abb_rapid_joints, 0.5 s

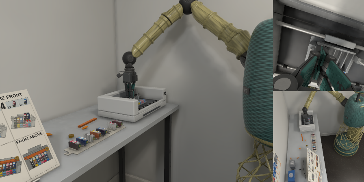R joints 141 33 6 101 137 45 -138, 732 -428 111, 1 0 -100, -44 -90 -1, 0. Torso joints 595. Base. Camera 574 926 409, 8 -98 -20, -100 -8 -2
MoveAbsJ [140.7,33.2,6.4,101.1,136.8,45.5,-137.8], vmax, fine, tool0;
g_MoveTo 0.0;
Set_torso [594.7];
Set_base [0.0,0.0,0.0];

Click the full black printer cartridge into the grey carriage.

MoveAbsJ [138.9,32.8,6.0,100.9,136.9,43.7,-138.0], vmax, fine, tool0;
Set_base [0.1,0.0,0.0];
